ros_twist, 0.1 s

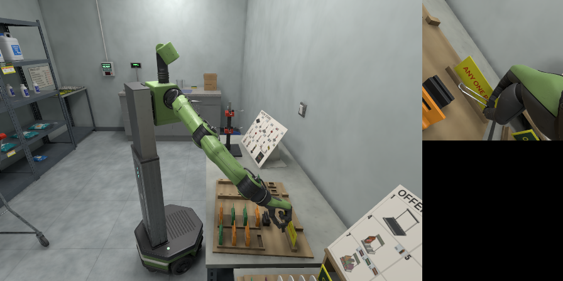R 197 -851 940, 7 -36 -93, 93 -30 19, 6, tips 15 31 124, 16 59 125, 7 45 63, -10 42 56. Base. Camera -367 -1232 1579, 47 78 -42, 86 -51 1

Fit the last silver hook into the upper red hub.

twist: {linear: {x: -0.001, y: 0.003, z: 0.039}, angular: {x: 0.00, y: 0.00, z: 0.00}}
gripper: {position: 0.000}
thumb: {thumb_x: 0.000, thumb_y: 0.000, thumb_z: 0.000}
index: {index_x: 0.000, index_y: 0.000, index_z: 0.000}
middle: {middle_x: 0.000, middle_y: 0.000, middle_z: 0.000}
ring: {ring_x: 0.000, ring_y: 0.000, ring_z: 0.000}
cmd_vel: {linear: {x: 0.000, y: 0.000}, angular: {z: 0.00}}
